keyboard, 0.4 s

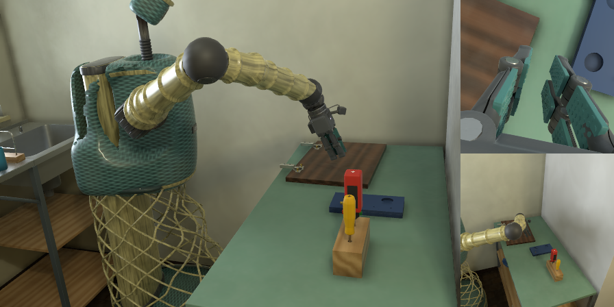R 313 558 1549, 38 92 -3, -33 10 -94, 23. Base. Camera 702, -3 32 95, 100 9 0

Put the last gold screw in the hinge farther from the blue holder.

> a4 f26 s103 k2 q7 j9
